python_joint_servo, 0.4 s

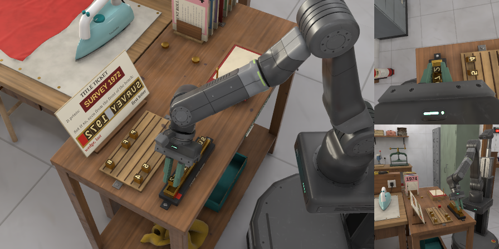R joints -8 32 86 36 50 110, 570 123 75, 20 48 -85, 86 -51 -8, 20. Torso joints 361. Base. Camera 533 726 1124, -1 -60 -80, -100 2 -1
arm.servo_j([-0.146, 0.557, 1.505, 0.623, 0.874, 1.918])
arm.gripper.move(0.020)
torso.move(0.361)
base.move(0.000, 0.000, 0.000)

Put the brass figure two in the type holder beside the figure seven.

arm.servo_j([-0.141, 0.559, 1.521, 0.637, 0.863, 1.899])
arm.gripper.move(0.012)
